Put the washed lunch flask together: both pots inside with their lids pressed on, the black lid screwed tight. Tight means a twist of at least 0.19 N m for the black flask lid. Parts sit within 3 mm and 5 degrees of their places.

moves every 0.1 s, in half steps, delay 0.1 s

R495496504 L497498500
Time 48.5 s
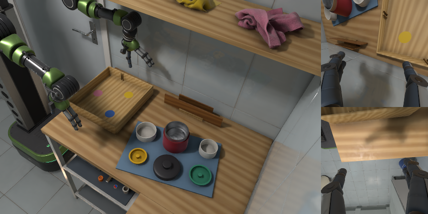C548 R409733434500600500586500448126t500425646i512574647m488574647e355647469 L487723521541588476425548546126t500575645i512426647m488426647e403660571

B500499501
B500496504
B500491508
B500485512
L496496499 B500481516
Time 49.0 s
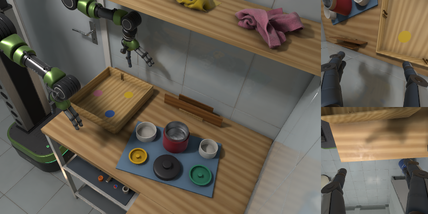C548 R410732434500600500586500450126t500425646i512574647m488574647e355647468 L487723522541588476424548544126t500575645i512426647m488426647e402660571

B500476520
B500472523
B500467527
B500464531
B500460535
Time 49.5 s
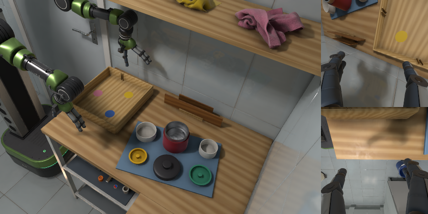C548 R414732430500600500591500458126t500425646i512574647m488574647e357647459 L482723525543588480420548537126t500575645i512426647m488426647e393660566

B500456538
B501452540
B501448543
B501445546
B501442550
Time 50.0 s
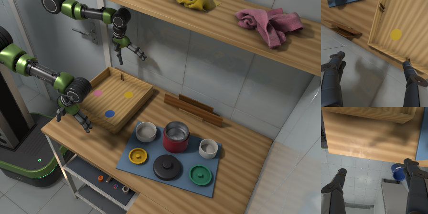C548 R421732427500600500596500471126t500425646i512574647m488574647e359646449 L475723530546588486416548526126t500575645i512426647m488426647e383660559

B502440552
B502437554
B502435555
B502433557
B502431558
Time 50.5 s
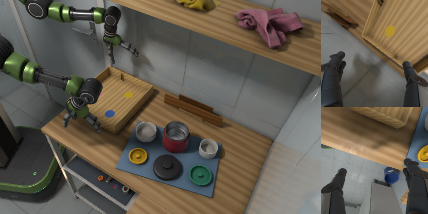C548 R432732423500600500600500492126t500425646i512574647m488574647e369646430 L463723535548588496412548507126t500575645i512426647m488426647e365660542

B502429560
B502428561
B502428562
B502428562
B503427562
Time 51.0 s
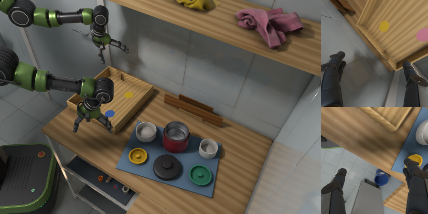C548 R443732421500600500599500512126t500425646i512574647m488574647e378646417 L451723537547588506413548489126t500575645i512426647m488426647e355660527

B503427561
B502428561
B502429561
B502429560
B502431558
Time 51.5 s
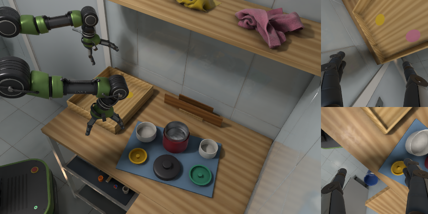C548 R456732422500600500594500534126t500425646i512574647m488574647e393646403 L437723537545588517417548470126t500575645i512426647m488426647e346660505

B502433557
B502435556
B502437554
B502439551
B501442549
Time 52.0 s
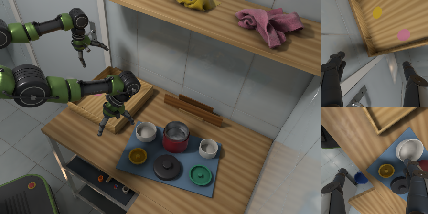C548 R467733425500600500585500553126t500425646i512574647m488574647e410646394 L425723534540588525425548454126t500575645i512426647m488426647e342660484

B501445547
B501449544
B501452540
B500456537
B500460534
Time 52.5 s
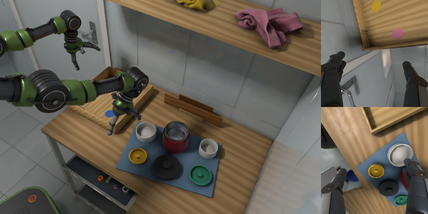C548 R475733429500600500575500566126t500425646i512574647m488574647e424646389 L417723530536588532434548442126t500575645i512426647m488426647e342660467

B500464531
B500468527
B500472524
B500477520
B500482516
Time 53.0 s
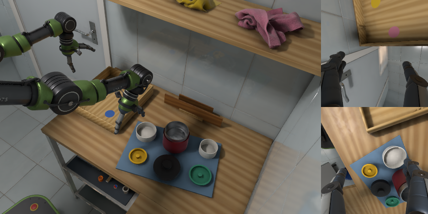C548 R480733433500600500568500574126t500425646i512574647m488574647e435647387 L411723526532588535441548435126t500575645i512426647m488426647e344660454

B500486512
B500491508
B500495504
B501495501
B505486501
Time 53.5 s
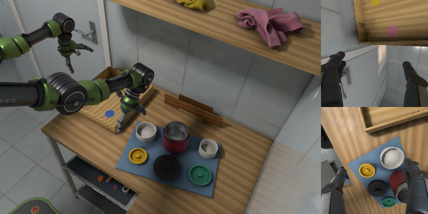C548 R482733434500600500566500575126t500425646i512574647m488574647e438647387 L410723525531588536442548434126t500575645i512426647m488426647e345660451

B510473502
R505500493 B515460503
B519450503
B521444503
B522441504
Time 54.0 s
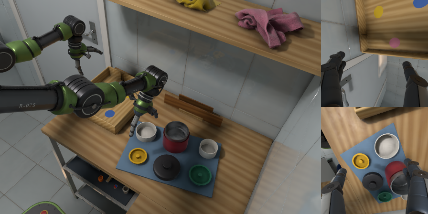C548 R499732428500600500565500576126t500425646i512574647m488574647e453646382 L426723520531588536443548433126t500575645i512426647m488426647e360660446

B522441505
B521445505
B518452504
B515461502
B511471501
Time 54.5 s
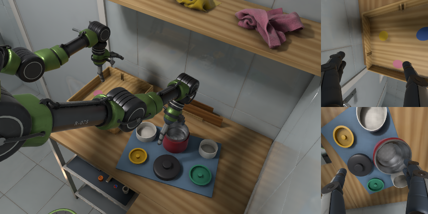C548 R529733420500600500564500577126t500425646i512574647m488574647e486647372 L455723509530588537444548432126t500575645i512426647m488426647e391660434

B506484501
hold
hold
hold
hold
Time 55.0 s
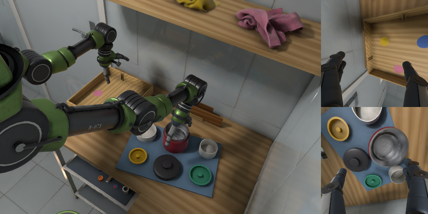C548 R532733419500600500564500577126t500425646i512574647m488574647e490647370 L458723508530588537444548432126t500575645i512426647m488426647e395660432

hold
hold
hold
hold
hold
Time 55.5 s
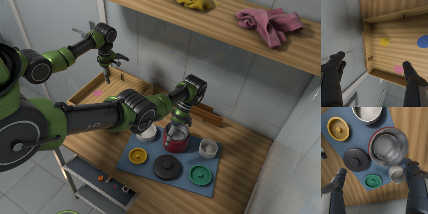C548 R533733419500600500564500577126t500425646i512574647m488574647e490646371 L459723508530588537444548432126t500575645i512426647m488426647e396660433

hold
hold
hold
hold
R495498504503490500500t500504500i500496500m500496500 L492498497497492493500
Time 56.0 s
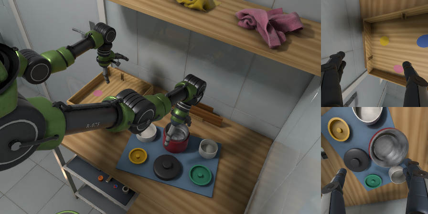C548 R532733419500600500564500577126t500425646i512574647m488574647e490646371 L458723508530588537444548432126t500575645i512426647m488426647e395660433

R492498514507480497500t500512500i500488500m500488500 L483498496493484485500
R487496528512464497500 L470496493490476476500
R482496539516450494500t500511499i500490499m500490499 L463494490488470469500
R476494547516436494500t500511499i500490499m500490499 L458488490486468465500
R472492549516426494500t500511500i500489500m500489500 L458484487484466464500
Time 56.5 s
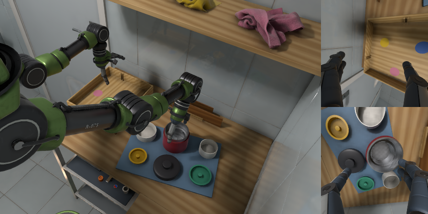C548 R531733424501600506547494588104t500439646i512560647m488560647e488648371 L454722508536586537460550424126t500575645i512426647m488426647e390664431

R471490551513420495500t500512500i500488500m500488500 L457478484482466463500
R466488547513418495500t500513500i500487500m500487500 L458474480482466463500
R463486542509416494500t500512500i500488500m500488500 L457468474484468461500
R460482535506416495500t500512500i500488500m500488500 L455462470482470460500
R459480530502416494500t500512500i500488500m500488500 L453456466482470460500
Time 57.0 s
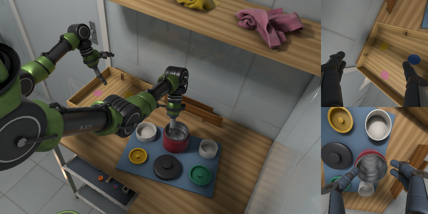C548 R525731434498599515495485599068t500457645i512542646m488542646e480653372 L446718504548579538491547412126t500575645i512426647m488426647e379672424

R458476524499416494500t500512500i500488500m500488500 L451450462479472460500
R457474516495416494500t500512500i500488500m500488500 L450444457479472460500
R457470509492416494500t500512500i500488500m500488500 L451436452480474459500
R457466501489418492500t500511500i500488500m500488500 L451432448480476459500
R457462494484418491500t500509498i500494499m500494499 L454428445481480462500
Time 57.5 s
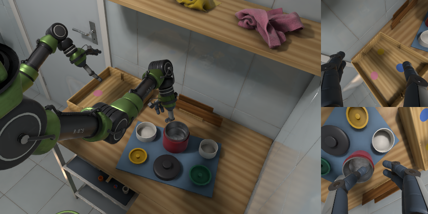C548 R517726438494599511442488581033t500475646i512525647m488525647e471659370 L437707497561569539520534408126t500575645i512426647m488426647e368679414

R457456484483418490500t500503500i500498500m500498500 L455428443481482462500
R457448474481420489500t500507498i500495499m500495499 L457426440481484464500
R452440461479420488500t500516494i500487496m500487496 L458426438483486466500
R448430446479422488500t500502500i500498500m500498500 L461426438484490467500
R441420424483426490500t500494502i500502501m500502501 L462428436487492471500
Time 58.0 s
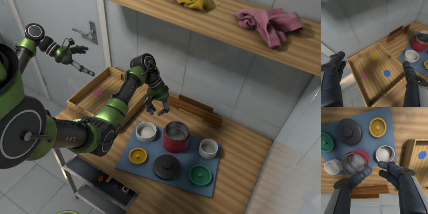C548 R507716433501600495406502534006t500490642i512513644m488513644e459669361 L428692485573556539538514409126t500575645i512426647m488426647e359683399

R434414406490434493500 L465430438488494472500
R432420399500450500500 L472436443490494476500
R435430405508466506500 L477448454492496480500
R445448422512482511500 L486466468494498488500
R458462443512490511500 L493482483
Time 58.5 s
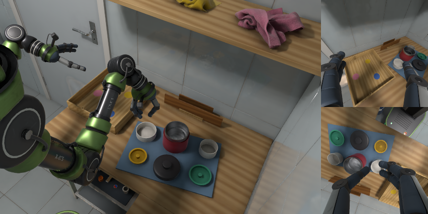C548 R496702417504600495400504502021t500481645i512518646m488518646e451678346 L423681475579547539543502410126t500575645i512426647m488426647e356684390

R473478466 L497492493498500496500
hold
R493496493
hold
hold
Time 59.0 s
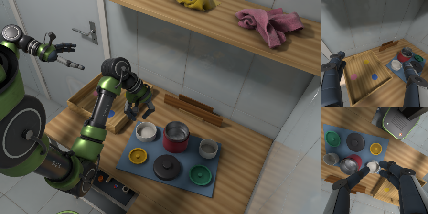C548 R492698412500600499400500500021t500480645i512518646m488518646e449681339 L423679474580545538543499410126t500575645i512426647m488426647e356685389

hold
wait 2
L501498496
R501498496
hold
hold
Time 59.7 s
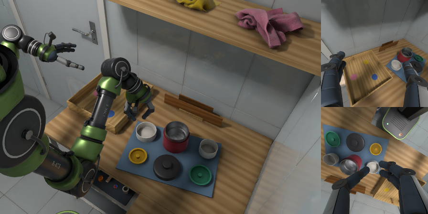C548 R492698412500600499400500500021t500480645i512518646m488518646e449681339 L423679474580545538543500410126t500575645i512426647m488426647e356685389

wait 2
R500500497
R500506497e502506501 L500506497e500506503
R500518497e502518501 L500518497e500518503
R500534497e502534501 L500534497e500536503
R500550497e500548500 L500548497e500548500
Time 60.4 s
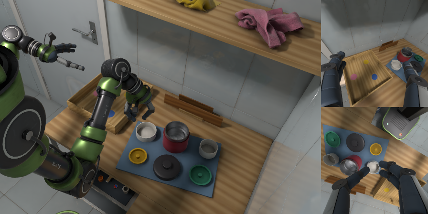C548 R492699411500600499400500500021t500480645i512518646m488518646e449682338 L423680474580545538543500410126t500575645i512426647m488426647e356685389

R498564499e500556497 L500564497e500556497
R498566499e500558497 L500566497e500558497
R498564499e500558497 L500564497e500558500
R500558497e500558500 L498558496e500558503
R500556497e502558501 L498556496e500558503
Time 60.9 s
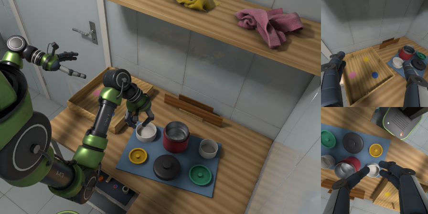C548 R492712412500600499400500500021t500480645i512518646m488518646e449694338 L423693474580545538543500410126t500575645i512426647m488426647e356698388

R500556497e502558501 L500556497e500558503
R500556497e502558501 L500554497e500558503
R500556497e502558501 L500556497e500558503
R500558497e502558501 L500556497e500558503
R500556497e502558501 L500556497e500558503
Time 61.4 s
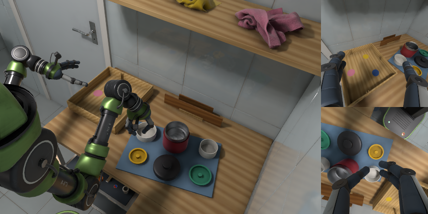C548 R492722411500600499400500500021t500480645i512518646m488518646e449703338 L423703474580545538543500410126t500575645i512426647m488426647e356707388

R500556497e502558501 L500556497e500558503
R500552497e502558504 L500554497e502558504
R501546498e503556507 L498546499e503558507
R500532500e503544507 L498532499e501546508
hold
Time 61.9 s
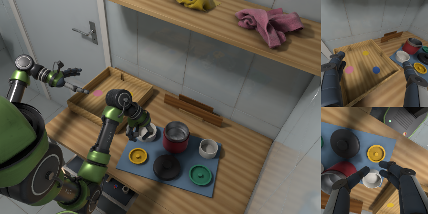C548 R492734411500600499400500500021t500480645i512518646m488518646e449717338 L423715474580545538543499410126t500575645i512426647m488426647e356720388

hold
hold
hold
R498518496
R496538495502498501500
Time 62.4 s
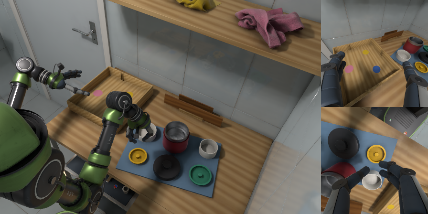C548 R492735412500600499400500500021t500480645i512518646m488518646e449718339 L423716474580545538543500410126t500575645i512426647m488426647e356722389

R495566494
R493586495
R492600494500496500500
R491602496
R493592495503496500500
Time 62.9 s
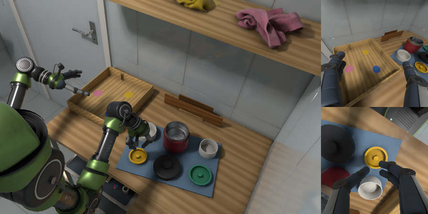C548 R491749411500600499400500498021t500480645i512518646m488518646e447719334 L423716474580545538543500410126t500575645i512426647m488426647e356722389

R493578495
R495562497
R497552498
R498544499
R500538497
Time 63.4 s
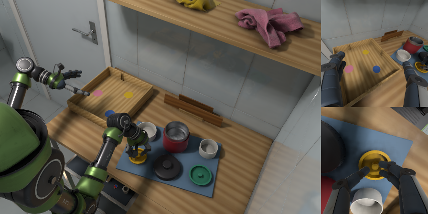C548 R490764411500600500400500497021t500480645i512518646m488518646e446720329 L423716474580545538543500410126t500575645i512426647m488426647e356722389

R500526497
hold
hold
hold
hold
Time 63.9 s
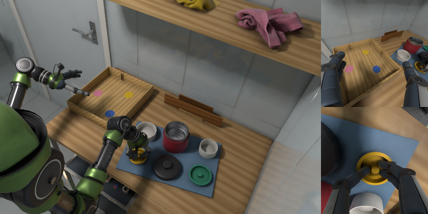C548 R490767411500600501400500497020t500481645i512518646m488518646e445720328 L423716474580545538543500410126t500575645i512426647m488426647e356722389

R501504498t500504500i500496500m500496500
hold
R500506500m500496500
R498506499500502500500t500504500i500496500m500496500
Ri500496500m500496500
Rt500503501i500499501m500496501
R500506497499502502500t500499500i500501500m500501500
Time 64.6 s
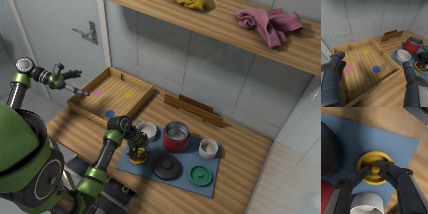C548 R490767411500600501400500498011t500485645i512513646m488513646e445720329 L423716474580545538543500410126t500575645i512426647m488426647e356722389

R500502497t500505497i500496498m500496498
R501486496t500512494i500491496m500491496
R505462493t500516493i500488495m500488495
R523432485t500514494
R545414475500498500500
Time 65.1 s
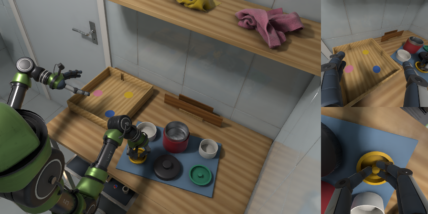C548 R491765411500600500400500498007t500488644i512512646m488512646e446720329 L423716474580545538543500410126t500575645i512426647m488426647e356722389

R578422460500496500500
R605442452500494500500i500488496
R627462450500492500500
R639472454500492500500
R644480463500490500500
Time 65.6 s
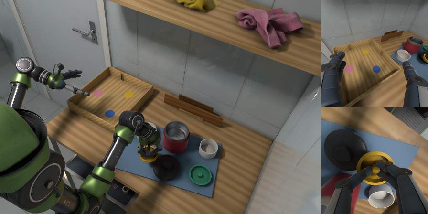C548 R508752404499600500400499495007t500488644i512512646m488512646e451720331 L423716474580545538543500410126t500575645i512426647m488426647e356722389

R646484474500490500500
R647490490498490499500
R646492506498492499500
R646494523500492500500
R642494538500492500500
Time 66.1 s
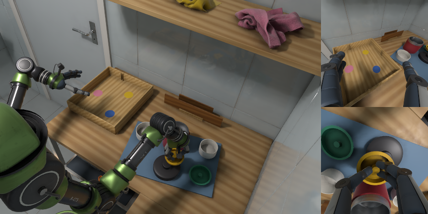C548 R537750402498600499401498489007t500488644i512512646m488512646e465715340 L423716474580545538543500410126t500575645i512426647m488426647e356722389

R639494550500492500500
R632494563501492498500
R622494570501492498500
R607494574501492498500
R585494563
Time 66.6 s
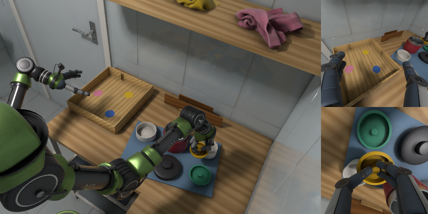C548 R561750411497600499401497484007t500488644i512512646m488512646e481704351 L423716474580545538543500410126t500575645i512426647m488426647e356722389

R563494550501496498500
R535496530
R516496516501498498500
hold
hold
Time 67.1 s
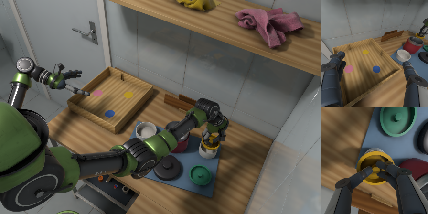C548 R573749421498600499402497481007t500488644i512512646m488512646e493691360 L423716474580545538543500410126t500575645i512426647m488426647e356722388

hold
Rt500512495i500488494m500489495
hold
hold
hold
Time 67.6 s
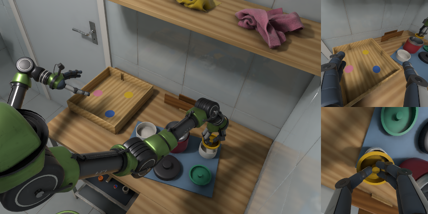C548 R573749421498600499402498481007t500488644i512511645m488511645e493690360 L423716474580545538543500410126t500575645i512426647m488426647e356722388

R497496500
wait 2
R497512498t500519491i500483492m500483493
R495526497t500521489i500481491m500482491
R495534497502500501500
R497534498m500482491
R498530499
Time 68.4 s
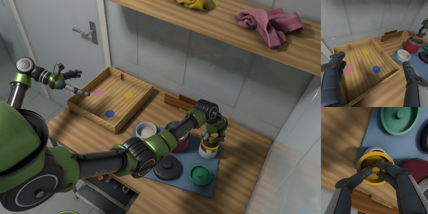C548 R573753422498600499402498481006t500488643i512511645m488511645e493690360 L423716474580545538543500410126t500575645i512426647m488426647e356722388

R498528499
R497528498
R497528498
R497528498
R498526499501500498500
